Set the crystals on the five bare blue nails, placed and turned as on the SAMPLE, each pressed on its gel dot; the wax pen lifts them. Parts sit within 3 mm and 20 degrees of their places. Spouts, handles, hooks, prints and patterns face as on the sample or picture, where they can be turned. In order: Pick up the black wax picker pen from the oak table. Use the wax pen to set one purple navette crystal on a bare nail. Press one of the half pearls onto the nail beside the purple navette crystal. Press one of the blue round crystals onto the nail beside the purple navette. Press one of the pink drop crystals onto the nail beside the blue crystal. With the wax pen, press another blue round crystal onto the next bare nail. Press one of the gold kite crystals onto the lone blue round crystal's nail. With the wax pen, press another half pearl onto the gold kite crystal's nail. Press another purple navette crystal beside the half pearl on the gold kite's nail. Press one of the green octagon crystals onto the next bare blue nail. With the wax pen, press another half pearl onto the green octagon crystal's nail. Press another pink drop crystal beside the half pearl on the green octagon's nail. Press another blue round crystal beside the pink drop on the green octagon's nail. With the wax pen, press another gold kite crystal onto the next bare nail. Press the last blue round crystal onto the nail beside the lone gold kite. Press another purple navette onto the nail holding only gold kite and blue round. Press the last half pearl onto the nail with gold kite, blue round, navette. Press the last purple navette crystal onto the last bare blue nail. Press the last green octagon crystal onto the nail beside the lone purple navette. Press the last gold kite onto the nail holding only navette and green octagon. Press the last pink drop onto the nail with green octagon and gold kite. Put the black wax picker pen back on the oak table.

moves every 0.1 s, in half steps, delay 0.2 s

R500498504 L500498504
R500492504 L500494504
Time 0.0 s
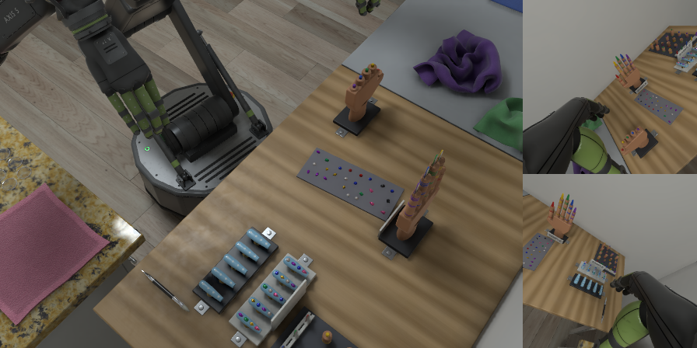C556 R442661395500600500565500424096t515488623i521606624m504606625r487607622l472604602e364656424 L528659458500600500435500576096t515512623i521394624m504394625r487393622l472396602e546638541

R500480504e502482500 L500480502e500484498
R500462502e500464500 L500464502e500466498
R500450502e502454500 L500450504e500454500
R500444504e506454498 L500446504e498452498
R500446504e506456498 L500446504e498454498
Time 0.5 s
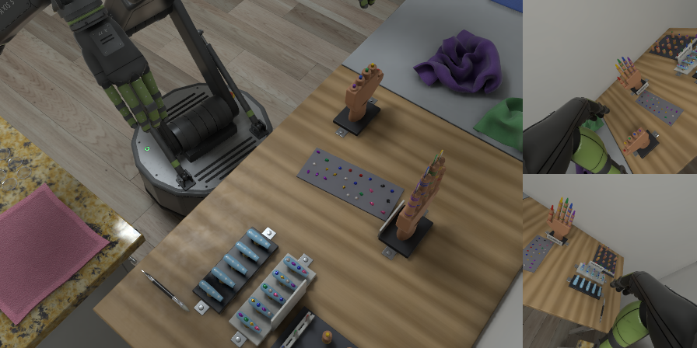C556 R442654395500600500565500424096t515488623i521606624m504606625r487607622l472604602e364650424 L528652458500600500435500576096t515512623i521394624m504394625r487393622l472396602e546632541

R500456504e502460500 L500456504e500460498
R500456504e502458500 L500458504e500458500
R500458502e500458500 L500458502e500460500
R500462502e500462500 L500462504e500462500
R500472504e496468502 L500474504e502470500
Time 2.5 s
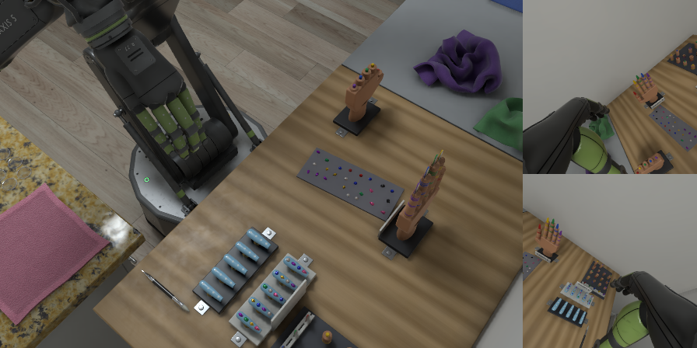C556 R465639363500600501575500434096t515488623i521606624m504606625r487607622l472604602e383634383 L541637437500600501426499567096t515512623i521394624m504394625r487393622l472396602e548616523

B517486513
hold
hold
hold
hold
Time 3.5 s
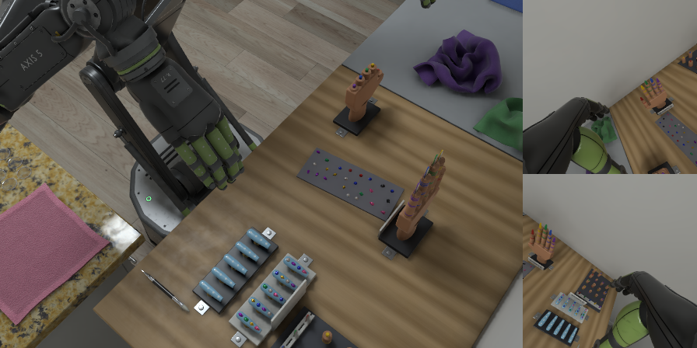C556 R473639356500600500578500437096t515488623i521606624m504606625r487607622l472604602e391634371 L546637433500600500423500564096t515512623i521394624m504394625r487393622l472396602e549616518

hold
hold
Ri499500500m500490500r500497501
Ri497500500m500466493r500476499l501488505 L500500500
Ri495500500m501445471r501442481l504457504
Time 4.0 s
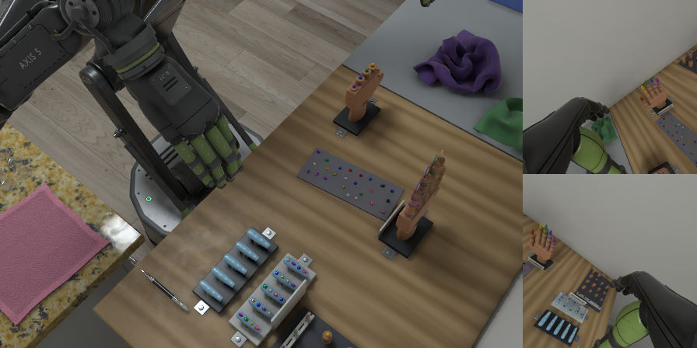C556 R472638356500600500578500437096t515488623i521606624m504604625r487606622l472604602e390633370 L546637433500600500423500563096t515512623i521394624m504394625r487393622l472396602e549616518

R500498504i495500500m502452457r502441455l507438480
Rm501475462r502464451l505451456
Rr501490469l503479458
Rm501498493l500499477
Rm501499495r501500498l501501495
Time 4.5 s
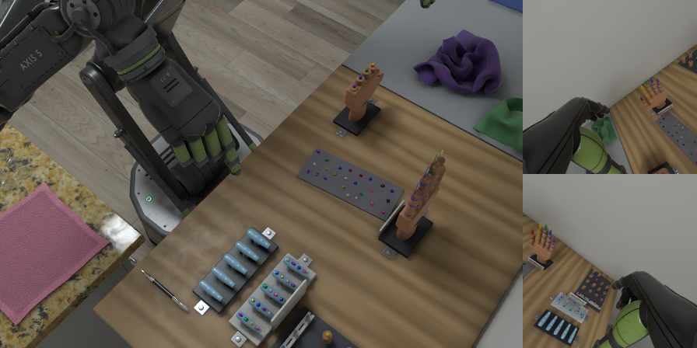C556 R472638356500600500578500437072t515488623i515605624m506544581r489540575l478538574e390634370 L546637433500600500423500564096t515512623i521394624m504394625r487393622l472396602e549616518

Rr501500498l501500498
Rl501500498
Rt500502501i500496501r500501496
R488504501500506500500t500512502i500483499
R476514497500514500500t500512501i500483497
R460526494500524500500t500513501i500486491
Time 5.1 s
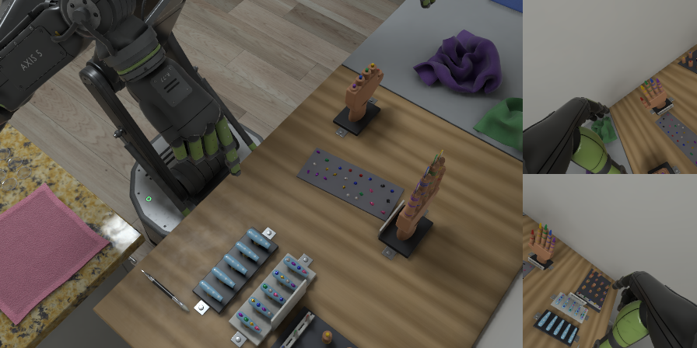C556 R472638356500600500577500437069t515489623i515602624m507543574r490540567l479539560e390634371 L546637433500600500423500563096t515512623i521394624m504394625r487393622l472396602e549616518

R447536491500532500500i501487484
R443542489500536500500i501489487
R445546491498536500500t500500497i501490493
R449548491498536502500t500504493i501492499
R453550491500536502500t501510485i501495500
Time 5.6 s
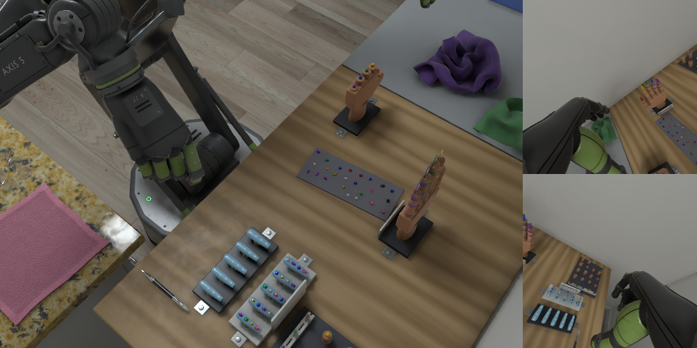C556 R462647353501600501561500420041t515504625i516577609m507543574r490540567l479539560e379635373 L546637433500600500423500564096t515512623i521394624m504394625r487393622l472396602e549616518

R456554492500536500500t500511484i500497500
R456556494500536500500t500510488
R460558494500536502500t501509495
R464560494500536502500t501506499i500499500
R466562494500536500500t500503499i501494498m500500499r500500498l500501498
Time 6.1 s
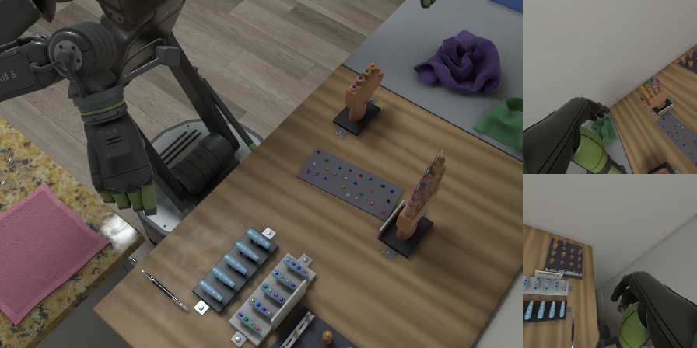C556 R448663350500600500527500404023t516518607i517569608m507543574r490540567l479539560e366636379 L546637433500600500423500563096t515512623i521394624m504394625r487393622l472396602e549616518

R470564496498536500500t500502500i500500499m499500500r500500499l500500499
R476566497498536500500t500502499i500498499
R480568499500536500500t501502500i500503501m500500501r500500501l500500501
R482570499500536502500i500502501
R484570501500536502500
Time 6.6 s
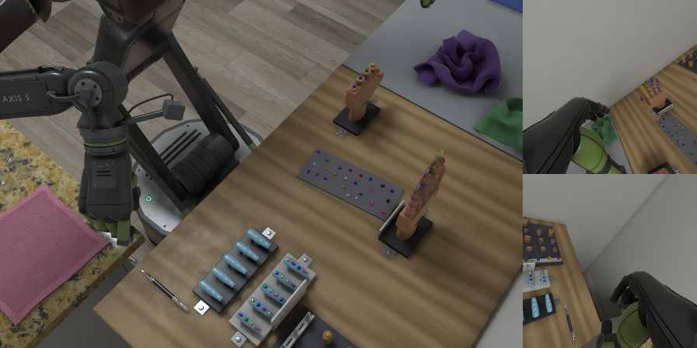C556 R440682348500600500493500400015t517524606i517566607m506543574r490540566l479539559e365638380 L546637433500600500423500563096t515512623i521394624m504394625r487393622l472396602e549616518

R488570501500536500500
R492570502500536500500
R494570502498538500500e535530488
R498572502498536500500
R500570502498536500500
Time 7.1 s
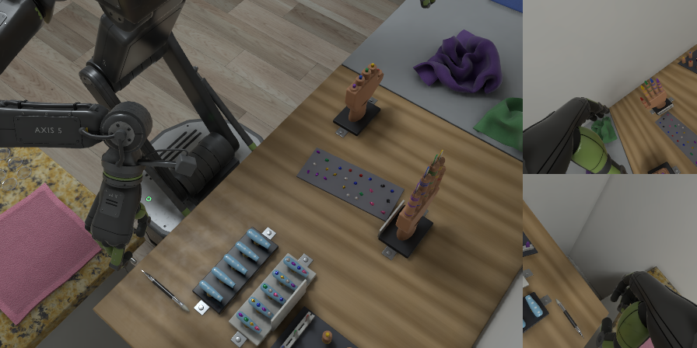C556 R436702347500600501460501408016t517525606i517569608m506543575r490540566l479539560e371646377 L546637433500600500423500563096t515512623i521394624m504394625r487393622l472396602e549616518

R498574504500536500500
R498578502500524500500
R498588502
R498578504
R498558504
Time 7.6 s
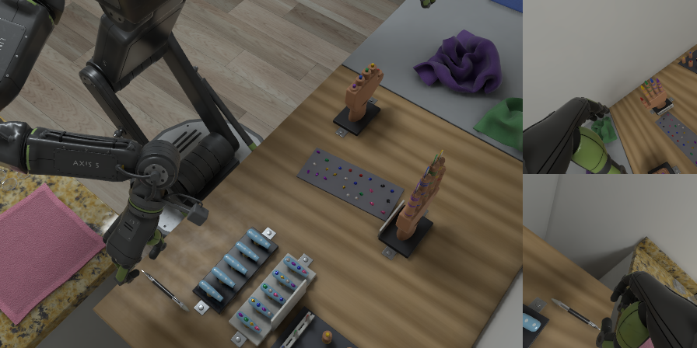C556 R436723347500600500436500423016t517525606i517569608m506543575r490540566l479539560e380656377 L546637433500600500423500563096t515512623i521394624m504394625r487393622l472396602e549616518

R500530502
R500510504
hold
hold
hold
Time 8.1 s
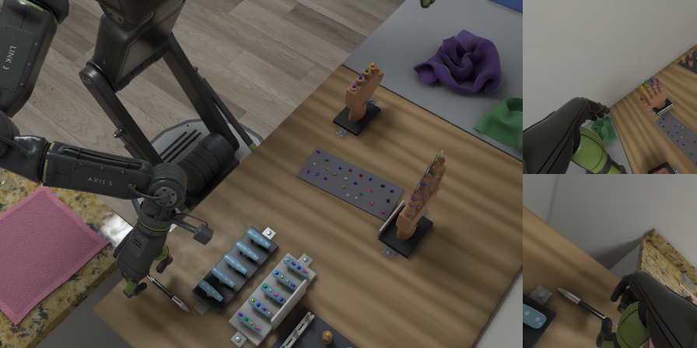C556 R436735347500600500436500423016t517525606i517569608m506543575r490540566l479539560e381660378 L546637433500600500423500564096t515512623i521394624m504394625r487393622l472396602e549616518

hold
R500496502
R500494502
hold
R500494504
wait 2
